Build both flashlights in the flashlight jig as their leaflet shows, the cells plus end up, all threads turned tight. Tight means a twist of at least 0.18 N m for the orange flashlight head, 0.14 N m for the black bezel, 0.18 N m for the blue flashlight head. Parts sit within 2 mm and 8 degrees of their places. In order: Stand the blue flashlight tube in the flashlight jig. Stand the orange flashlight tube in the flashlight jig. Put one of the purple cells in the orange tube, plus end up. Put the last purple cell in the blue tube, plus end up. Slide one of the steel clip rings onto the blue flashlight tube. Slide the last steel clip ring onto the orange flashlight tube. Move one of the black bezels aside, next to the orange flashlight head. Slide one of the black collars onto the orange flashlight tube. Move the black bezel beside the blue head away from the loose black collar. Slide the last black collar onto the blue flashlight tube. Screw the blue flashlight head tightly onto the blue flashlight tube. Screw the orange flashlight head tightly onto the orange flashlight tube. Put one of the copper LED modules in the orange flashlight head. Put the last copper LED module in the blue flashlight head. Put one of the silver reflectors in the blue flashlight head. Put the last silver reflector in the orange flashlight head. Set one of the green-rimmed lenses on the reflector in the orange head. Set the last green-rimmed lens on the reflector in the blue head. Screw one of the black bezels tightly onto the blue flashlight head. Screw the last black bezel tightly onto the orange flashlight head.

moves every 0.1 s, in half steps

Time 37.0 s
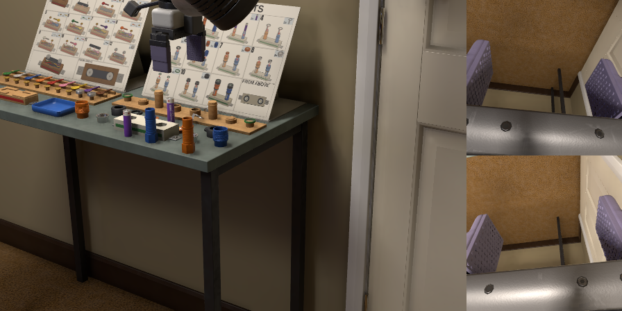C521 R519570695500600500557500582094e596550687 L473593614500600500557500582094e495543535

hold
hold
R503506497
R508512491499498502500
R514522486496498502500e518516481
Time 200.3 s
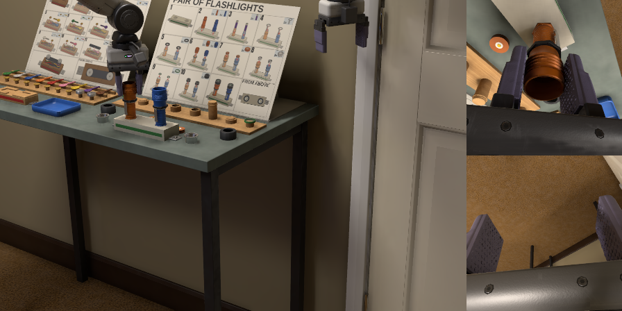C521 R563604694503600501594497534094e589541618 L436630696500600499402499478035e382529669

L500500500500516500500
L500500500500528500500
L500500500500500500500
hold
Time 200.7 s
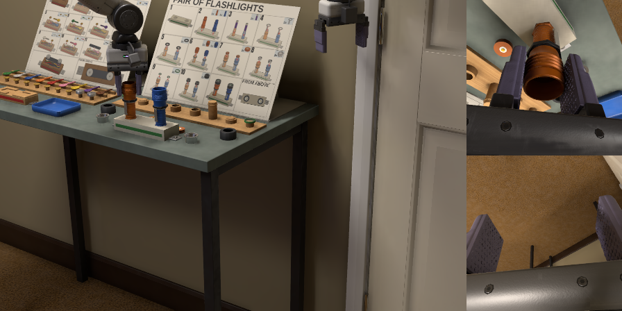C521 R563604694503600501594497534094e589541618 L436630696500600499401499486035e382529670

L500500500500492500500
hold
hold
L500500500500526500500
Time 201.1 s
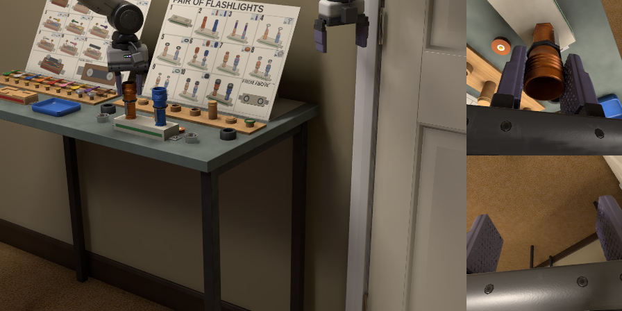C521 R563604694503600501594497534094e589541618 L436630696500600499401500485035e382529669

L501500502500552500500
L501500502500562500500
L500500500500562500500
L502500499500562500500
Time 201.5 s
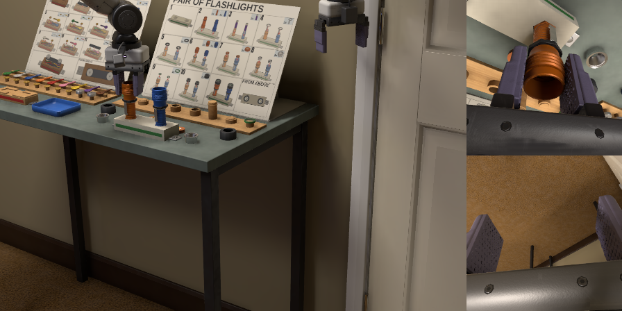C521 R563604694503600501594497534094e589541618 L436630696500600500404500530035e383526675

L500500500500558500490
L500500500500536500490
L500500500498514501490
hold
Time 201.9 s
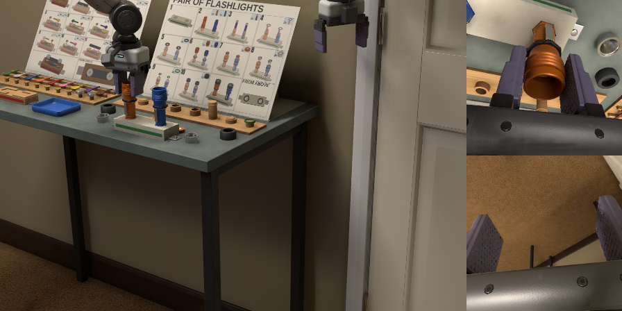C521 R563604694503600501594497534094e589541618 L436630696499600499413500549035e384524679

hold
hold
hold
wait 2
L500500500500502500510
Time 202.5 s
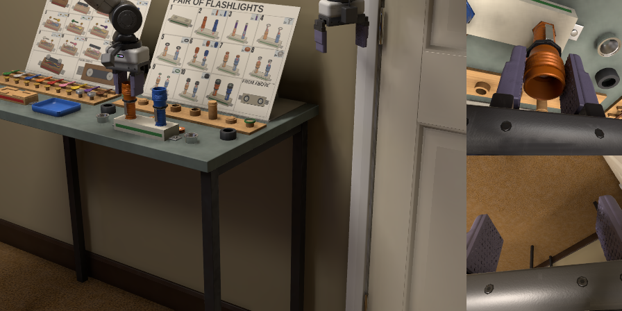C521 R563604694503600501594497534094e589541618 L436630696499600499413500549039e384524679

L500500500500502500509
hold
hold
L500490500
L500474500
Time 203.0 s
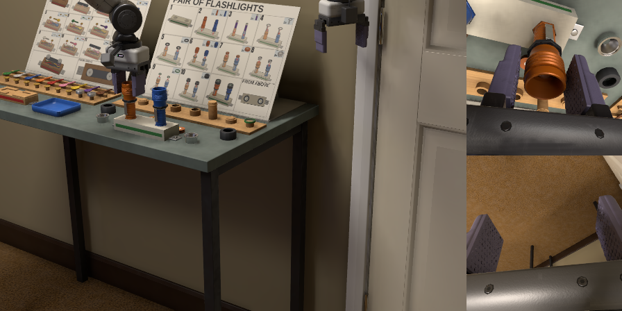C521 R563604694503600501594497534094e589541618 L436630696499600499413500550044e383524679

L504452507
L516432518
L530446535
L543490551
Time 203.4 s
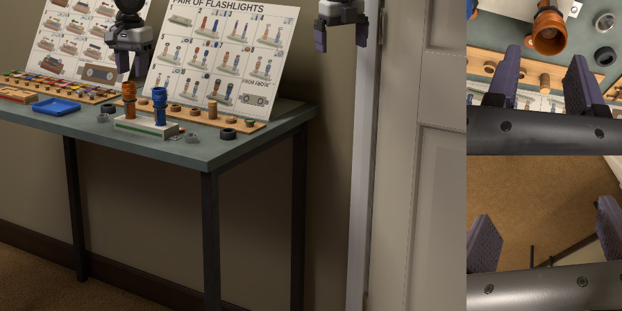C521 R563604694503600501594497534094e589541618 L439618700499600499413500550044e381518682

R503500501 L548544554
L542586546502500499500
L528604529
L517602515
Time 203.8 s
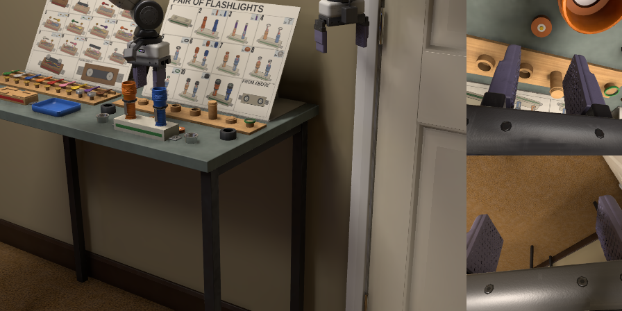C521 R563604694503600501594497534094e589541618 L448633710499600500413500550044e395529690

L507582508
L501552504
L498528501
hold
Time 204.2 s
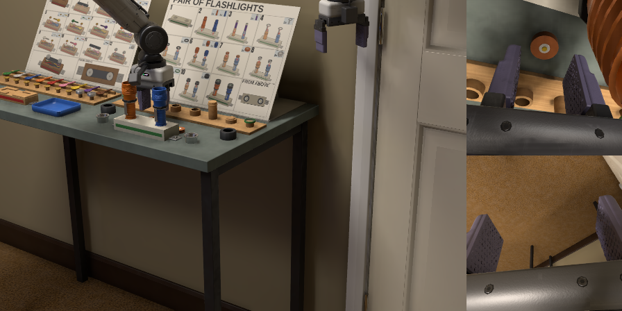C521 R563604694503600501594497534094e589541618 L449646711499600500413500550044e403536690

hold
hold
hold
L500506500
L500514500499500498500
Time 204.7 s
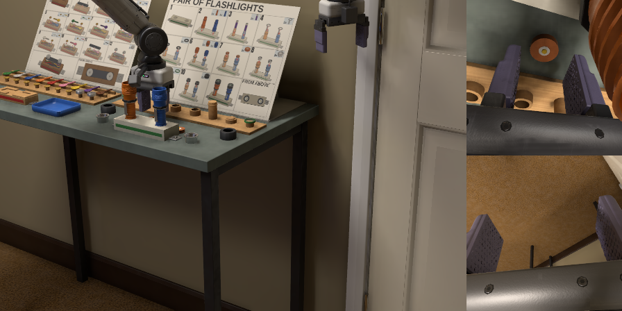C521 R563604694503600501594497534094e589541618 L449647711499600500413500550044e403537690

L502518499
L502516499
L502514499
L499512498
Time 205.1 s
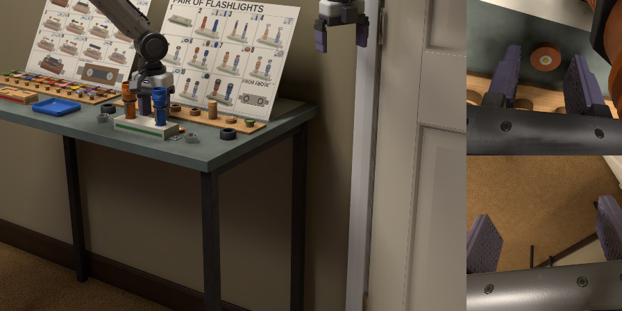C521 R563604694503600501594497534094e589541618 L449650711500600500413501550044e405539689

hold
L500502500
hold
hold
L500500500500498500460
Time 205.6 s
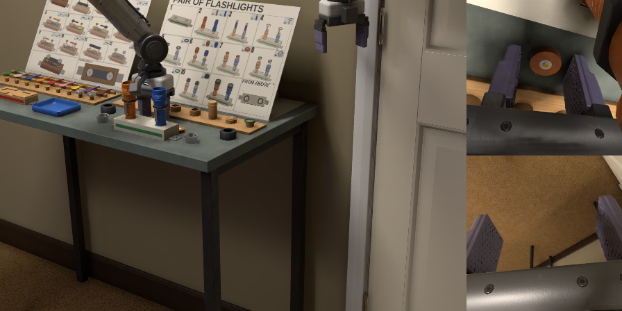C521 R563604694503600501594497534094e589541618 L449651711500600500413500550044e406539689

L500500500500498500460
L500500500500500500460
hold
L500500500500500500460
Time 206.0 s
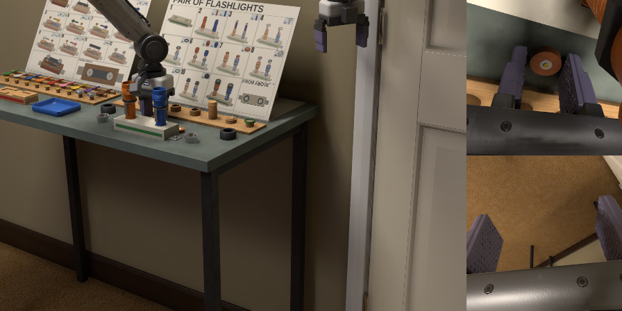C521 R563604694503600501594497534094e589541618 L449651711500600500413500550029e406539689

L500500500500500500466
hold
hold
L500496500
L500482500
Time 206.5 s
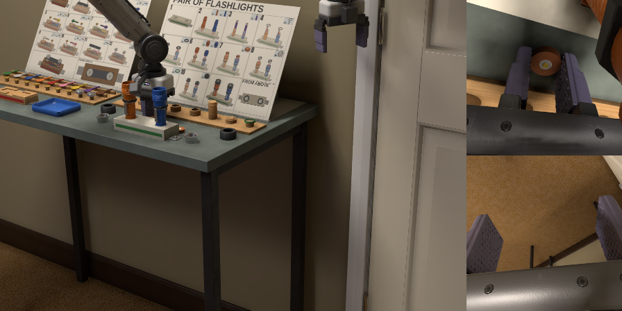C521 R563604694503600501594497534094e589541618 L449651711500600500413500550027e406539689

L498464501
L498436501500498500500
L497410499502492499500
L491396492504478501500
